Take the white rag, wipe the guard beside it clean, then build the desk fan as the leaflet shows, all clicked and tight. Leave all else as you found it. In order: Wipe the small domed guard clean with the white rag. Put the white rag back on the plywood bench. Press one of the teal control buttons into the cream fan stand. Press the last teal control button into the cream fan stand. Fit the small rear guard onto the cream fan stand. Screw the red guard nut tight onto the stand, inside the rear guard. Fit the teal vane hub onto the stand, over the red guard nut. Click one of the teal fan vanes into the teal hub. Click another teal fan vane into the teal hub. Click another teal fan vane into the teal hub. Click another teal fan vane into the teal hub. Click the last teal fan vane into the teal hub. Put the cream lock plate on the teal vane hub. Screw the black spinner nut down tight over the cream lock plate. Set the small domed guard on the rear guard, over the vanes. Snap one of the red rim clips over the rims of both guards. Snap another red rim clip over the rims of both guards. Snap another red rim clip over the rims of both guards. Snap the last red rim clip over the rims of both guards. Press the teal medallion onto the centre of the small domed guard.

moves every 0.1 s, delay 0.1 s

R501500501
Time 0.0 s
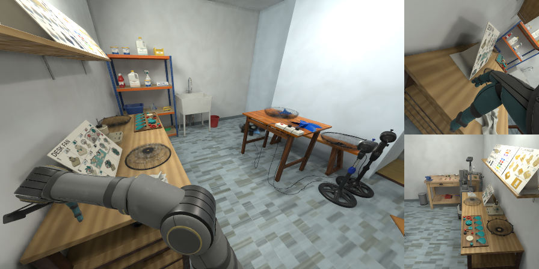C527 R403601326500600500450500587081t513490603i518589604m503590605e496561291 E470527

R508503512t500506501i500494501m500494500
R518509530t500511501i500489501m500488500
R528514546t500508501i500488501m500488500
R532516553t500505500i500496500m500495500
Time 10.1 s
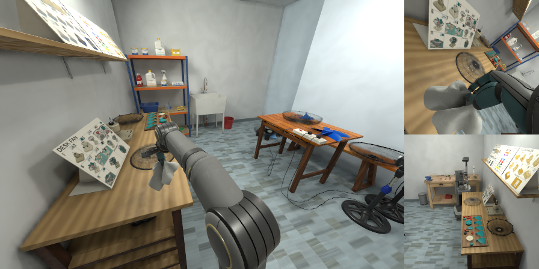C527 R458593370500600500451500587000t515540601i517551606m502546605e516555284 E470527

B516438553
B517435556
B518432559
B518430561
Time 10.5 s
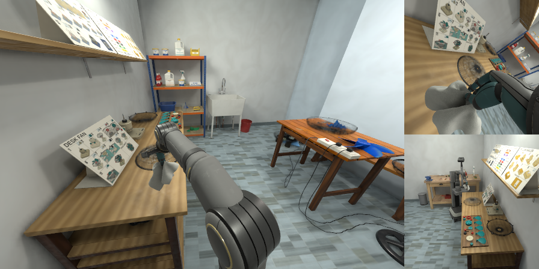C527 R458593370500600500451500587000t515540601i517551606m502546604e515555283 E470527

B518428562
B519428562
B519428563
B519428562
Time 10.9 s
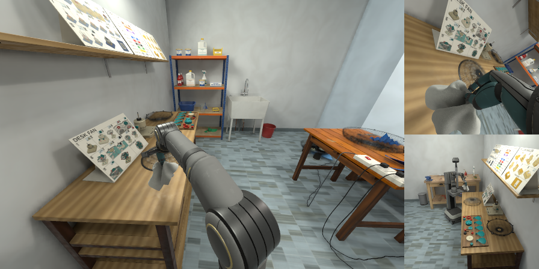C527 R458593370500600500451500587000t515540601i517551606m502546604e513555281 E470527

B518429561
Rm502489494 B518432559
B517435556
B515438553
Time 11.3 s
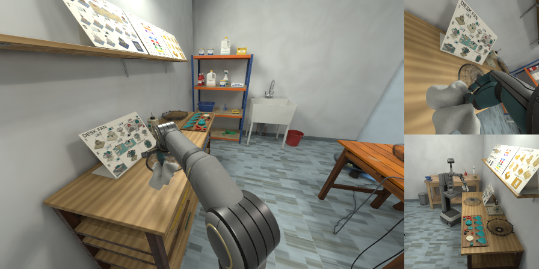C527 R458593370500600500451500587000t515540601i517551606m501544604e515555283 E470527

B514442549
B513448545
B512453541
Rt503527483 B510459536
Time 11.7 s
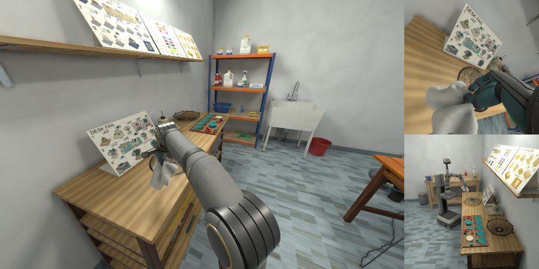C527 R458593370500600500451500587000t515540601i517551606m501544604e513555281 E470527

B508465530
B506472524
Rt503527482i498470484m503490495 B504479518
B503486512
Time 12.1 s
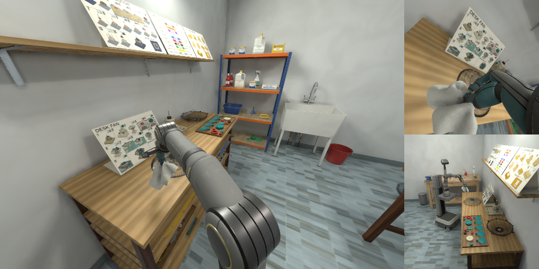C527 R458593370500600500451500587000t516541601i518552606m501543604e515555283 E470527

Ri498469484
B502496504
B505491507
B510483514
